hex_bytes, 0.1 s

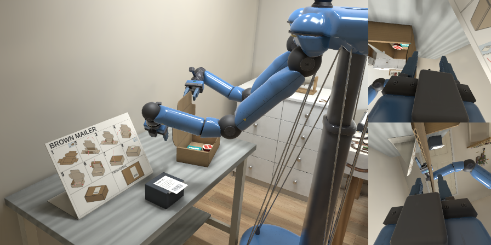R 44 520 1643, -28 34 -90, 95 -4 -31, 40. L -96 625 1378, 11 76 65, -94 -13 31, 57. Base. Camera 1590, 1 38 93, 100 -3 0

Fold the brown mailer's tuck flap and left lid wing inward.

80080080080080080091C800800800800800800641800800800
